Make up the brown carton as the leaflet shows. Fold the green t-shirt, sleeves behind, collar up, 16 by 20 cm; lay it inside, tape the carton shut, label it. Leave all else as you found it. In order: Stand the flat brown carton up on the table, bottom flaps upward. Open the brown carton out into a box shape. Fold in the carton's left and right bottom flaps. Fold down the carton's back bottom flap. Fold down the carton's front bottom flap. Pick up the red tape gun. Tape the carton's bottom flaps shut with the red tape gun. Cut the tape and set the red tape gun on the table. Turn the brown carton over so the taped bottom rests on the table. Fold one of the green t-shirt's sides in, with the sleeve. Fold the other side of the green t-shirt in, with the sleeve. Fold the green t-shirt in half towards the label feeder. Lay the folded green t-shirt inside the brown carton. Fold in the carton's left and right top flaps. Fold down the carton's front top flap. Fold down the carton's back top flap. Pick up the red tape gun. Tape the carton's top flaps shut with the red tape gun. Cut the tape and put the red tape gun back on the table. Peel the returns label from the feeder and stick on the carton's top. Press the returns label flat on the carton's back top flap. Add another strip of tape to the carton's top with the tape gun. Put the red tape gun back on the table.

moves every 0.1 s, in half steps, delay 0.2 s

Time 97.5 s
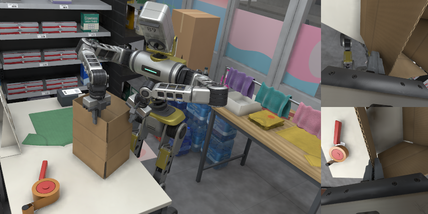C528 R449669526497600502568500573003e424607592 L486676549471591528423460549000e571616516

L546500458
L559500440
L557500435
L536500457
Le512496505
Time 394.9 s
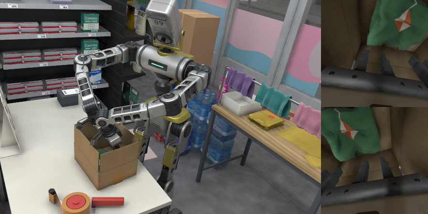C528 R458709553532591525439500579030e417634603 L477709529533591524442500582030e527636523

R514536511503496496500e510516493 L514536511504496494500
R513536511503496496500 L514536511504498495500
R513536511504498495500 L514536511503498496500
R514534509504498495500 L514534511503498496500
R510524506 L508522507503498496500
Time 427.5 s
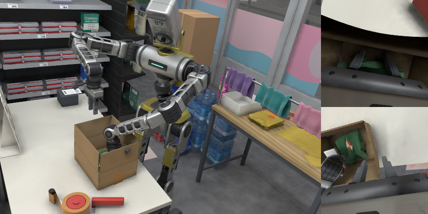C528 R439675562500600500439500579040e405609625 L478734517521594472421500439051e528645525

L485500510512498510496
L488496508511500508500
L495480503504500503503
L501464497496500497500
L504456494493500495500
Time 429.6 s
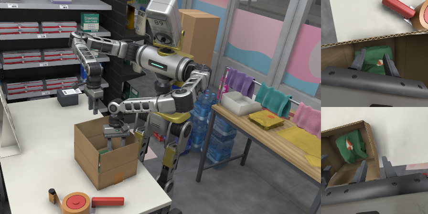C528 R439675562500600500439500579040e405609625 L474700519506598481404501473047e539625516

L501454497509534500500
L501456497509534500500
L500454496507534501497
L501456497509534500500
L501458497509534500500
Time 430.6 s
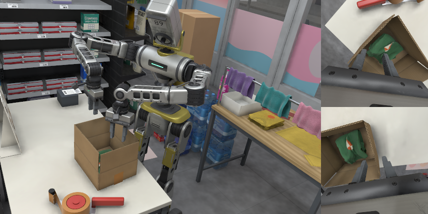C528 R439675562500600500439500579040e405609625 L475680515498600494408501539044e548616513

L509490486504536498500
L509488486503536496500
L509488486503536496500
L509490486504536498500
L510490488504534498500
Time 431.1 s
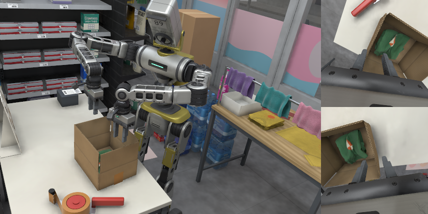C528 R439675562500600500439500579040e405609625 L478676512499600498427501568041e550616513

L505494493504520498500
hold
hold
hold
R518508473500500500490
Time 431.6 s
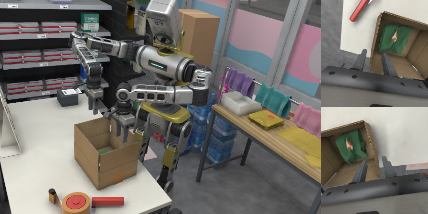C528 R439675562500600500439500579040e405609625 L479675510500600501439499579041e551616513

R533516447500500500480 L500500500
R541520436
R539526440500500500492
R531550450e530522444
R526578462498500501495e525534456
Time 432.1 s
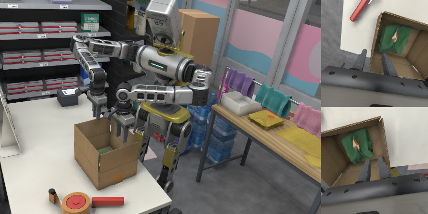C528 R447680549500600501439499579012e412612611 L479675510500600501438500579041e551616513

R522592468e525546458
R518594470
R512594480
R507596492
R504594495
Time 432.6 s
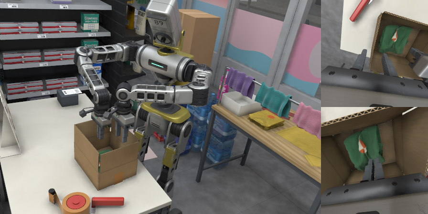C528 R452704541499600500439499579004e419624600 L479675510500600501438500579041e551615513

R503590496499500498500
R501570497
R500550500
R502540499
R500536500
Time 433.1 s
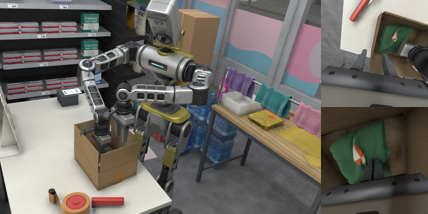C528 R453725540500600500439500579004e423637597 L479675510500600501438500579041e551615513

R496522505
R493506508
R490502512
R491502514
R491502514
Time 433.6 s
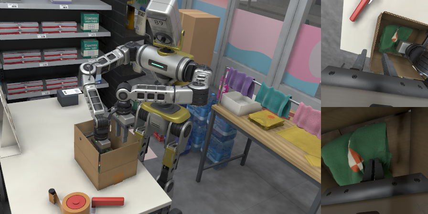C528 R452730542500600500439500579004e424640598 L479675510500600501438500579041e551615513

R490496512
R493476508
R496454505
R497442504
R497440504500500500506
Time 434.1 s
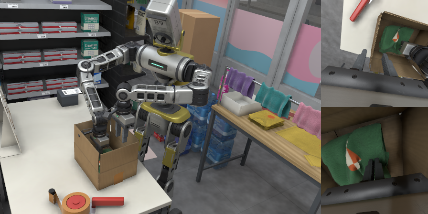C528 R450725544500600500439500579004e420636601 L479675510500600501438500579041e551615513

R497434504
R497428504500500500511e487452509
R496426506
R496424506502500499506
R496424506
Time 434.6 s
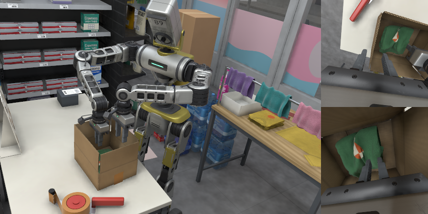C528 R449706546500600499439501579018e415625604 L479675510500600501438500579041e551615513

R496424506500500500507
R498426505
R498430505
R497458504
R499486503
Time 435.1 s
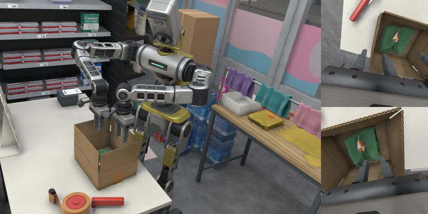C528 R448685547500600499439501579031e413614608 L479675510500600501438500579041e551615513

R500500500
hold
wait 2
R483486515496500497492 L501502493505502504489
R465470532490498494484 L502504486509502509479
R458464537486498491500 L502504483512500510500
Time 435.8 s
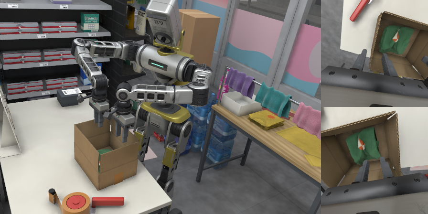C528 R448683548501600499439501579031e411613611 L479675510500600501439499579041e552616513

R461470538487500489494 L501504484512500510490
R462486535488500490500 L498508483512500510500
R464506534488500490493e479510569 L496514484512500510490
R465516533488500490500e482516570 L494516485514500509500
R469520532488500490500e486520565 L495520487512500510500
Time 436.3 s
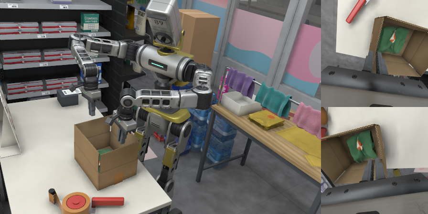C528 R437677558509599487439516578000e402613632 L479677505490599512440485578000e556620512

R481536519e493520535 L495536491505500506500
R492554506e498520505 L498554496
R497562499 L499562498
R500558500 L502558499
R501534502 L500534500
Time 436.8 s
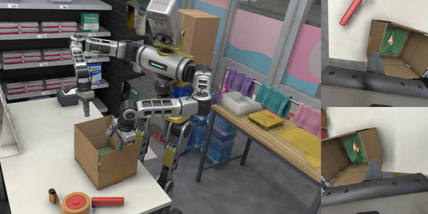C528 R431687563515597481440524576000e401619640 L478687503485597518441476577000e555628512

R500512500
hold
hold
R509500491 L494500510
R516500483 L487500518
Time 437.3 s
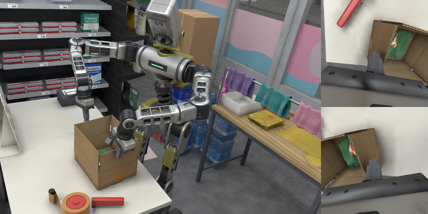C528 R431693563515597481440524576000e401621639 L478693503485597518441477577000e555630512

R515500481499500498500 L485500519503500501500
R511500483496500497500 L487500518504500503500
R511498483495500496500 L487500518505500504500e491496500
R513498482495500496500 L487500518505500504500e494496501
R515500481494500496500 L485500519506500504500
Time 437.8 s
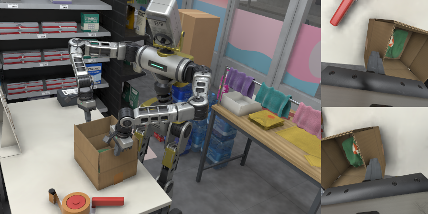C528 R435693559516597480440526576000e401621635 L475693507484597520441474577000e553629512

R515504481491500496500 L486504521507500505500
R515504481490500494500 L483504520508500507500
R515504481492500493500 L484504522508500507500
R515506481492500493500 L486506521510502506500
R515508481490500494500 L486508521510502506500
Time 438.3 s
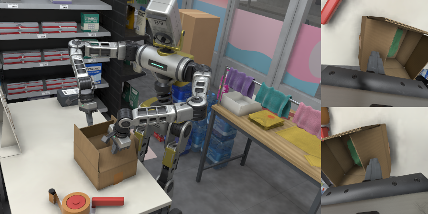C528 R438695554520595475442532574000e402623633 L471694512480595525442468575000e552631513

R515508481490500494500 L484510522508500507500
R515508481490500494500 L484510522508500507500
R513512482493500495500 L485512519508502507500
R511514483495500496500 L489514517
R511514483494500496500 L489518517506500504500
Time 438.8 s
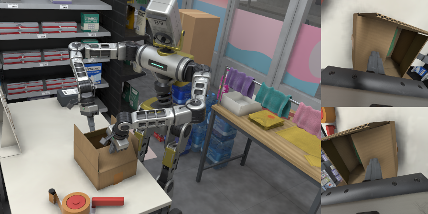C528 R441698550525592469444540572000e402626632 L468697516475592531444460572000e552635513

R511516486 L489518517
R511516487496500497500 L491518514
R510518488 L491518514
R508518489 L493520513
R508518489 L493520513
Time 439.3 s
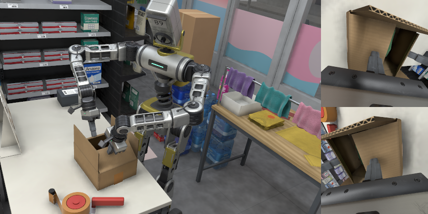C528 R444702547527590466444543571000e403629629 L466702519473590534445457571000e550638514

R507518492501500502500 L494520510
R505518493502500504500 L496520509499502498500
R504520494504500503500 L496522506496502497500
R504518494 L496522506496500497500
R503512496
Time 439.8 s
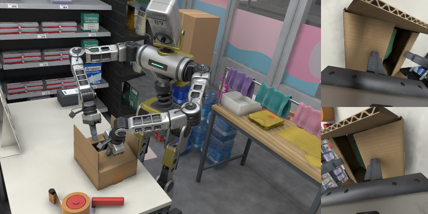C528 R445706546525591468444541572000e404631625 L464706520474591532445459572000e548640515

R501508497500500500500
hold
hold
R501512497504500503500 L501512502498500496500
R501518497505500506500 L499520503495500494500
R501522497507500505500 L501524502495500494500
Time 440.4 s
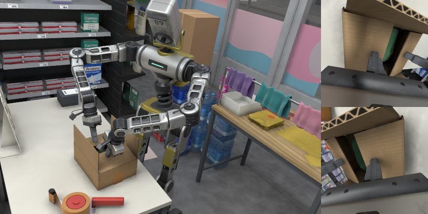C528 R445708545525592469444540572000e405632624 L464707521475592531444460573000e547640516

R500522500507500505500 L501524502493500495500
R498528501511500508500 L502530499489500492500
R497534504513500511500 L504536495487500489500
R494536505512500510500 L508536494487500489500
R493530508511498508500 L507530492491500491500
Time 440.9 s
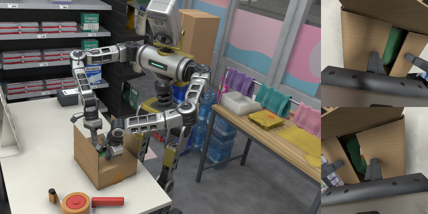C528 R445713545518595476441530575000e408633618 L464713521481595523442470576000e543641517

R497512504504500503500 L504512495
R500494500499500498500 L502494499503500501500
R503486496495500496500 L499484503507500505500
R503482496493500495500 L499482503507500505500
R501480497493500495500 L501482502507500505500
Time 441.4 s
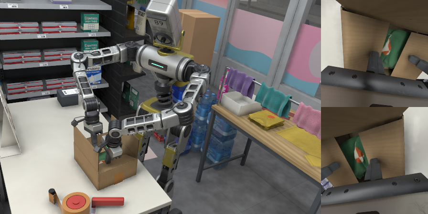C528 R445716545516597480440526576000e408633617 L464715521484597520441474576000e542641517

R500480500493500495500 L501482502507500505500
R498480501493500495500 L502482499506500504500
R498480501493500495500 L502480499506500504500
R496480502493500495500 L501478497507500505500
R496478505495500496500 L503478496506500504500
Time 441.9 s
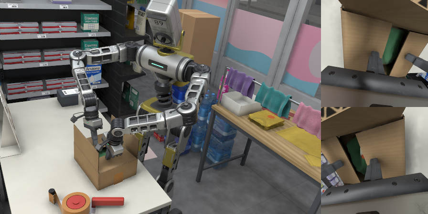C528 R446710545521594473442534574000e406632622 L464710521479594527443466574000e545640516

R496478505495500496500 L504478495505500504500
R497480504495500496500 L504478495505500504500
R499486503 L501486497
hold
hold
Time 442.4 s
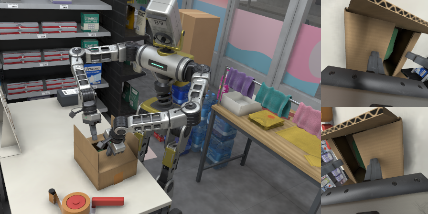C528 R445704546525592468444540572000e404630626 L465704520475592531444460572000e549639515

L500500500
hold
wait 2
R500500500e499498498 L500500500e499500498
Re498502501 Le501504497
Re497508504 Le503510496
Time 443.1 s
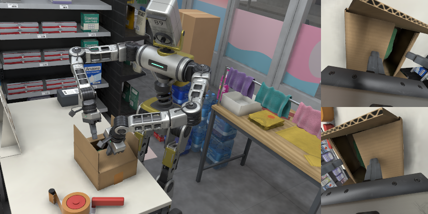C528 R445704546525592468444540572000e404630626 L465704520475592531444460573000e548638515

Re497512504 L500498500e503512496
R500498500e498516505 Le503516496
Re498518505 Le503516496
Re498518505 Le503516496
Re497518504 Le501518497
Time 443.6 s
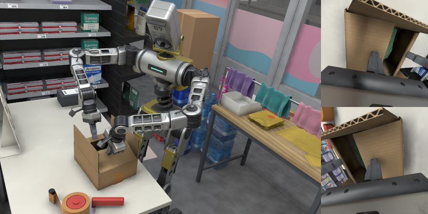C528 R445704546525592468444540572000e403634627 L465703520475592531444460572000e549642514

Re497516504 Le501518497
Re499518503 Le501518497
Re500520504 Le501518497
Re500522504 Le501520497
Re500524504 Le501524497
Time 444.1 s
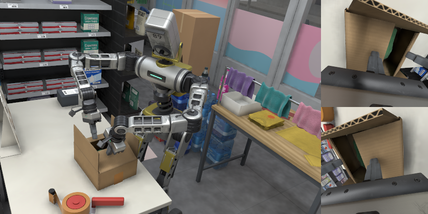C528 R445703546525592468444540572000e403639628 L465703520475592531444460572000e550647513

Re500526504 Le499524498
R499502498e500524504 L500502500e500520500
Re499518503 Le499518498
Re501514502 Le498514501
hold
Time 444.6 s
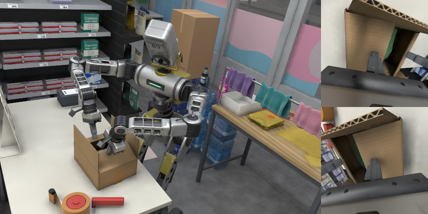C528 R445704546525592469444540572000e403645629 L465704520475592531444460572000e550653513

R500502500
hold
hold
hold
hold
R504502498500498500500 L504502498 B500500498
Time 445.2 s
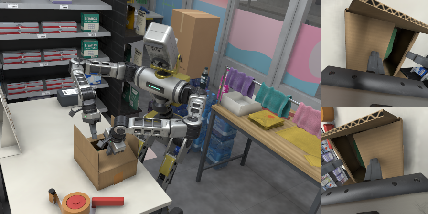C528 R445704546525592468444540572000e403646629 L465703520475592531444460572000e550654513

L505502497 B500500495
R504502495 L504502495500498500500 B500500492
R505500493500498500500 L507500496 B500500490
R509500491500496500500 L511500495500498500500 B500500487
R512500489500496500500 L514500493500496500500 B500500485
R513502486500496500500 L515500490500494500500 B500500483
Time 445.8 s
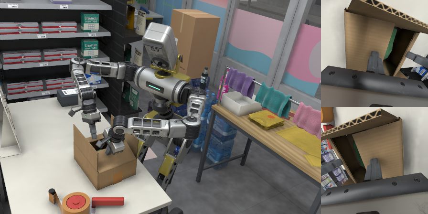C528 R444704547525591468444540573000e404646631 L464704521475592532445460573000e549654511

R514502484500494500500 L520500487500494500500 B500500481
R518502482500494500500 L522502486500494500500 B500500479
R519500481500494500500 L526502485500494500500 B500500478
R522500477500492500500 L528500484500492500500 B500500478
R523500475500492500500 L531500482500492500500 B500500478
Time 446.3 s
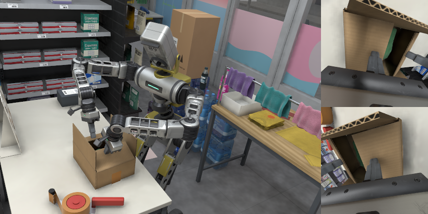C528 R442704549524591468446540574000e406647635 L462704522476592532447460574000e547654508

R523500475500492500500 L530500480500492500500 B500500478
R523500475498490501500 L530502480502492499500 B500500478
R523502475498490501500 L531502482502492499500 B500500479
R523502475500492500500 L531502482500492500500 B500500480
R522500477500494500500 L529500483500492500500 B500500482
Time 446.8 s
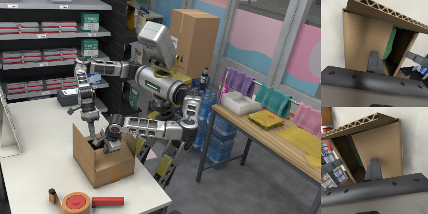C528 R442704549524591467446541574000e409647636 L461704522476591533447459575000e546654505

R520500478500492500500 L529500483500492500500 B500500484
R520500478500492500500 L528502484500492500500 B500500486
R519500481500494500500 L524502485500494500500 B500500489
R516500483500496500500 L520502487500496500500 B500500492
R511500487500496500500 L515500490500496500500 B500500494
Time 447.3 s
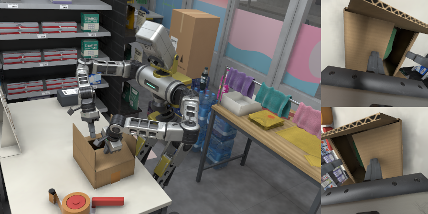C528 R442704548524591468445540573000e412648636 L462704522475591532446459574000e548654503

R508500489500496500500 L512500492
R507500492 L511502495499498498500
R507502492500498500500 L509502495500496500500
R504500495 L505500497500498500500
R502500499 L504500498
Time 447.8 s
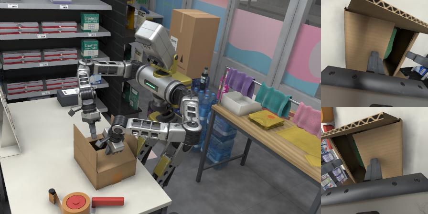C528 R444704547525592468444540572000e413648634 L464704520475592532445460573000e551654503

hold
hold
R502498499502500499523 L501496497502498499510
R517486498510498502500 L508480485506488499507
R534474496519496502540 L517462471512478496503
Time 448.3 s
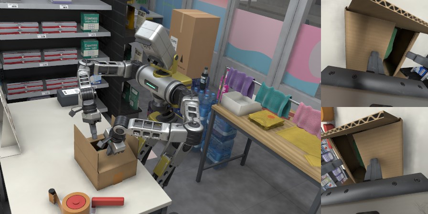C528 R445704546525592469444540572000e413648633 L465703520475591532444459572007e551654503

R542468494523496502522 L521454467516476496500
R538470496523496502512 L518456468516474496504
R529482496517496502500 L512468471517474494500
R522494495511498503508 L505480475520474492504
R520500494508500503500 L500488478523474493500
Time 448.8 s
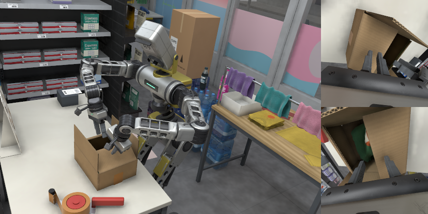C528 R454697545524596487440525576052e421642621 L470693512470588538428453551013e557652503

R520502494508500503508 L501490479521474494503
R520502494508500503500 L502488477520474492500
R520500494508500503507 L502488477520474492503
R520500494508498503500 L500488478520474492500
R521502494508498503508 L502488477522474491504
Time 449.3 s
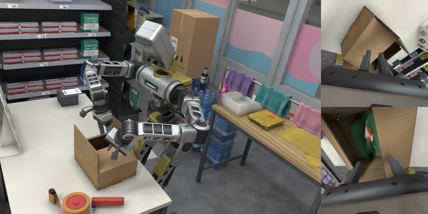C528 R460697544521598495440517578075e426641615 L470689505466581548415451521023e557653503

R521502494508500503500 L500486478523474493500
R520500494508500503507 L500488478521474494503
R520500494508500503500 L502488477520474492500
R520502494508500503500 L500488478520474492503
R512508496 L494494483522478491500
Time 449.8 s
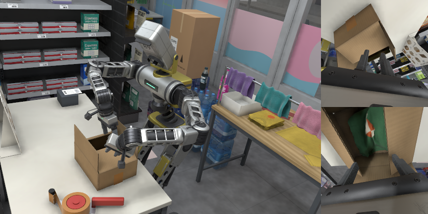C528 R465697542519598503439509578090e432640609 L470686499459573555410457489030e557653503

R504514498 L486500489523480488500
R500518500500500500500e498508501 L483504493523480488500e478498500
R501520502e499508498 L483504493525480487505
R503520501e501504497 L484502490525480487500
R502520499e501508497 L482504491523480488503
